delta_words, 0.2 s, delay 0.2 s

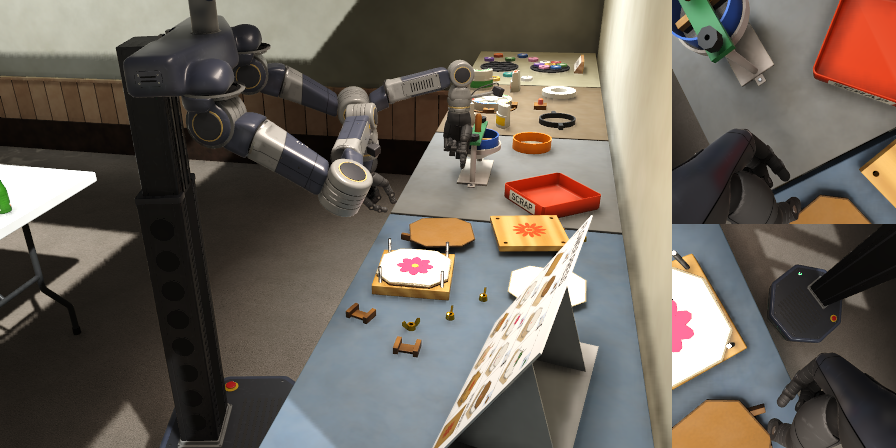R 99 694 1539, 67 73 13, -72 68 -12, 6, tips 15 32 124, 16 62 125, 6 43 74, -10 40 65, -21 39 59. L 318 655 1718, -13 74 -66, -14 -67 -73, 10, tips 15 -29 124, 15 -65 125, 7 -43 74, -10 -40 66, -21 -39 59. Base. Camera 1658, -2 44 90, 100 5 0

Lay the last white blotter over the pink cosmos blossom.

R right 47 down 8 near 89 cw 11 tipright 4 open 1t500500500i499501500m500500500r500500501l500500500 L near 1 close 1t500501500i500500500m500500500r500500500l500500500 B500500500
